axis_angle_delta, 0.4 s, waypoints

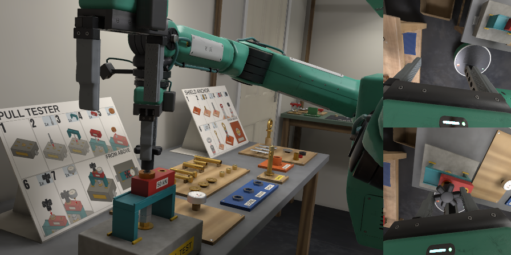R 498 227 217, 0 0 -100, 44 -90 0, 55. L 376 475 348, 0 0 -100, 0 -100 0, 110. Camera 83 871 403, 45 -88 -18, -88 -46 6

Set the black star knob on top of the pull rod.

right position: -0.1 0.1 -0.3; rotation: 0.00 0.00 -1.00 55.2; gripper: 4.5
left position: 0.0 0.0 0.0; rotation: -0.01 0.03 1.00 0.1
